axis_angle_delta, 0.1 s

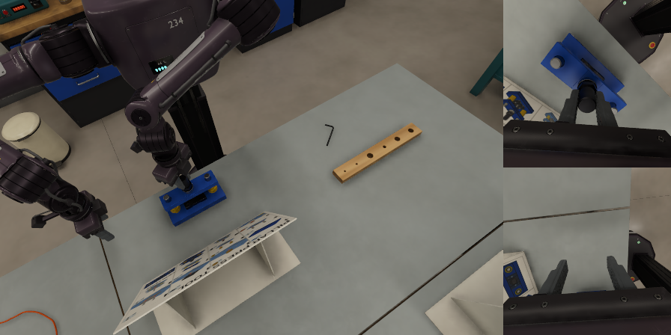R 359 -367 122, 0 0 -100, -100 -8 0, 60. L 339 -118 149, 0 0 -100, -68 74 0, 25. Base. Camera 817 -53 856, -51 16 -85, 43 90 -9

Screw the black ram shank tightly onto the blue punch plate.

right position: 0.0 -0.1 0.0
left position: 0.0 0.0 0.0; rotation: 0.00 0.00 -1.00 25.5; gripper: 0.0
base: 0.0 0.0 0.0
